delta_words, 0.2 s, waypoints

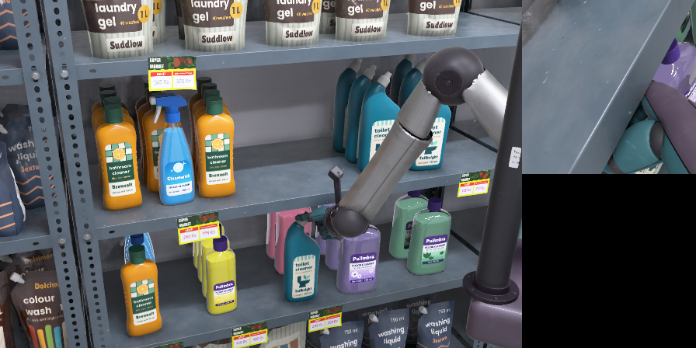R 108 672 1230, -72 43 54, 68 30 67, 8, tips 23 30 124, 16 61 125, 7 45 62, -10 43 56, -22 42 51. Camera 898, 0 41 91, 100 0 0

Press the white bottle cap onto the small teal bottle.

R down 5 tipleft 1 close 8t498537483i507464480m500500500r500500500l501499501
